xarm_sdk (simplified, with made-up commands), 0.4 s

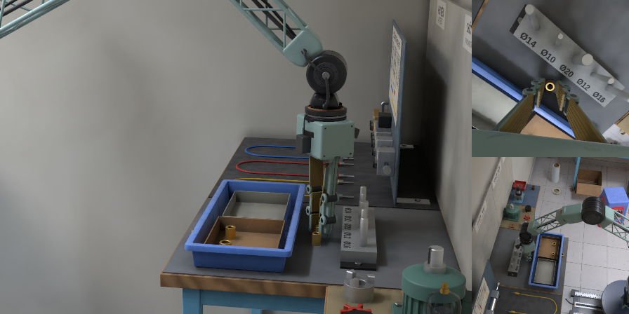R 968 -32 31, 0 0 -100, 48 -88 0, 32. Camera 974 -1686 609, -11 96 -25, 99 12 1
arm.set_servo_cartesian([968.0, -32.2, 31.3, -180.0, -0.2, 28.7])
arm.set_gripper_position(154)

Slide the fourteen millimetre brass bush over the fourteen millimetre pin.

arm.set_servo_cartesian([968.0, -31.6, 31.3, -179.9, -0.2, 28.7])
arm.set_gripper_position(0)
